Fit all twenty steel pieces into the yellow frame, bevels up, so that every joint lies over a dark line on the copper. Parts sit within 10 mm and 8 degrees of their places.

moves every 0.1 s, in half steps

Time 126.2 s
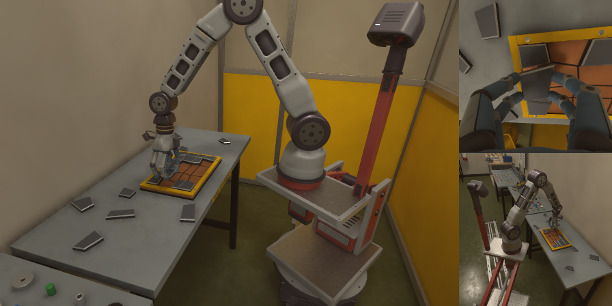C525 R448619460498600491535510593049t519468646i518533646m482529646r482471645e510485464

R504516495
R502516499
R500514500
R500510500
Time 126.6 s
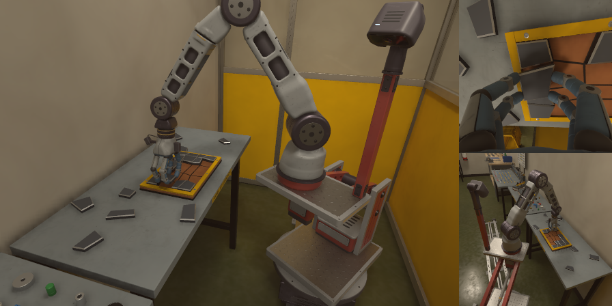C525 R448623459497599490536511593049t519468646i518533646m482529646r482471645e508486464

R500506500
hold
R500500500
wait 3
R500502500
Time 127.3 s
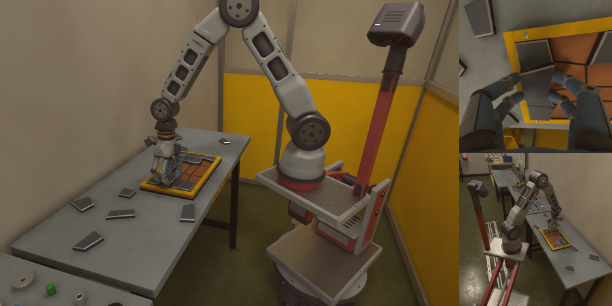C525 R448624459497599490536511593049t519468646i518533646m482529646r482471645e507487464

R500506500502502499500
R500508500
R500508500
R500506500
